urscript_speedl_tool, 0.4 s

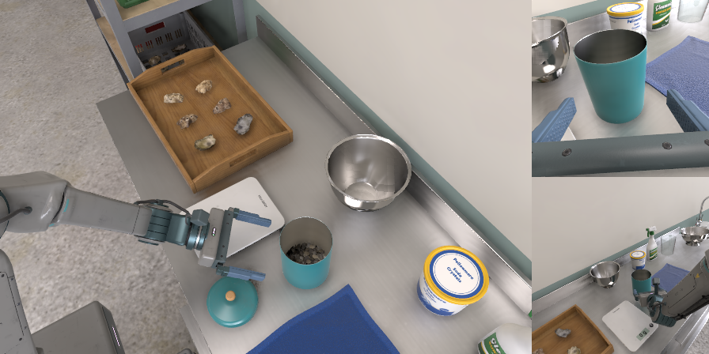R -64 769 365, 92 37 -10, -11 1 -99, 110. Camera 872, -6 81 58, 100 7 0

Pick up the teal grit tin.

speedl(in_tool([0.006, -0.018, 0.009, 0.04, 0.13, -0.02]), a=5)
rq_move(0)
